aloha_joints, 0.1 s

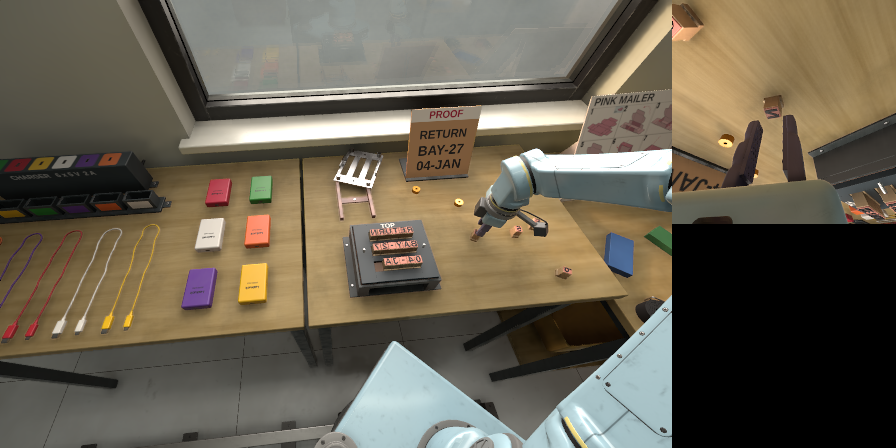R joints 9 42 44 107 -54 55 -64, 519 178 56, 0 0 -100, -96 -27 0, 25. Torso joints 502. Base. Camera -4 229 628, 45 35 -82, 62 -78 0
[0.165, 0.737, 0.771, 1.869, -0.943, 0.958, -1.125, 0.34, 0.502, 0.000, 0.000, 0.000]

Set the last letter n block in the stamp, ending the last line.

[0.148, 0.763, 0.747, 1.871, -0.956, 0.925, -1.089, 0.34, 0.502, 0.000, 0.000, 0.000]
